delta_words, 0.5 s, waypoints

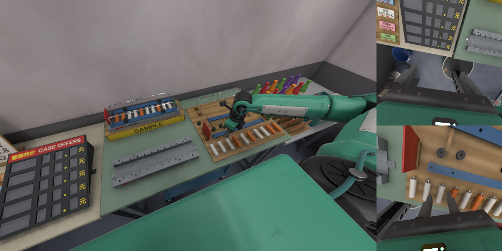R 219 539 398, 0 100 -1, 70 1 72, 36. L -494 303 46, 0 100 0, 93 0 38, 110. Base. Head -22 50. Camera 1476, 0 77 64, 100 0 0

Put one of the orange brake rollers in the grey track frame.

R right 63 down 42 near 3 cw 24 close 1 L right 0 tipaway 0 B500500500 E500500
